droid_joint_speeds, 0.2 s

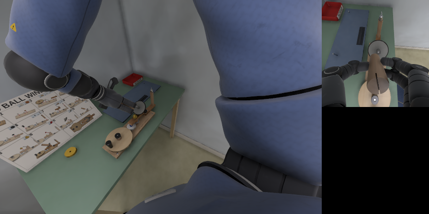R joints 141 0 -123 131 -70 19 -10, 569 -65 185, 31 -47 -83, -84 -55 0, 24, tips 0 -25 158, 15 21 160, -15 21 160. Torso joints 588. Base. Camera 128 -39 577, 63 -32 -70, -45 -89 0

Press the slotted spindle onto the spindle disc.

[0.00, 0.10, -0.05, 0.02, -0.01, 0.02, -0.09, 0.94, 0.000, 0.000, 0.000, 0.000, 0.000, 0.000, 0.000, 0.000, 0.000, 0.000, 0.000, 0.000, 0.00]
